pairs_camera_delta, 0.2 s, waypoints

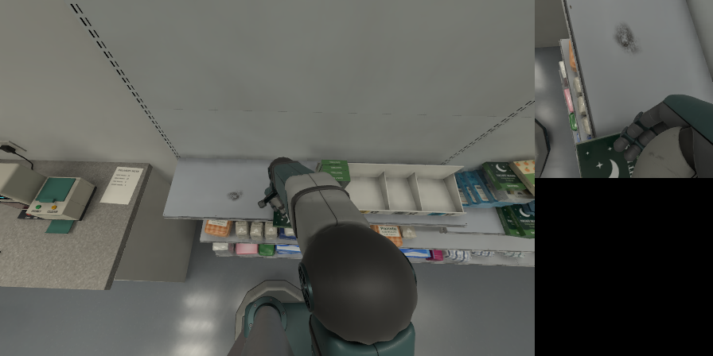R 44 117 724, 32 81 50, -43 -35 83, 36, tips 15 21 124, 21 72 125, 4 72 126. Base. Head 90 62. Camera 890, 0 -47 -88

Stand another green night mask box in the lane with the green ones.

position x=+1 y=+8 z=+0 rotation rx=+3.0 ry=-8.5 rz=-17.0 grip=+1 thumb thumb_x=+0 thumb_y=+0 thumb_z=+0 index index_x=+0 index_y=+1 index_z=+0 middle middle_x=+0 middle_y=+0 middle_z=+0 | base forward=+0 left=+0 turn_left=+0.0 | head pan=-0.1 tilt=+0.0
